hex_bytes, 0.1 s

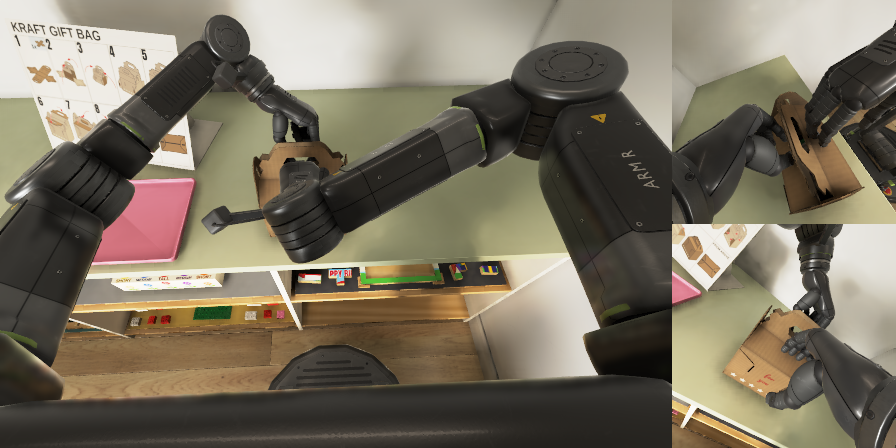R -70 436 309, -5 98 21, -10 -22 97, 72, tips 15 4 124, 21 89 125, 4 94 126, -12 90 121, -27 92 108. L -69 427 411, 4 93 -38, -100 1 -8, 8, tips 15 -31 124, 16 -64 125, 6 -43 73, -10 -41 64, -21 -40 58. Base. Head -2 57. Camera 1389, 0 85 52, 100 0 0

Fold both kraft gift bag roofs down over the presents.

8028067458008008004198008008008008008008007F07FA8008008008008008007E48567AD88783175FE01800800800800800800800800800800800800800800800800800800800800
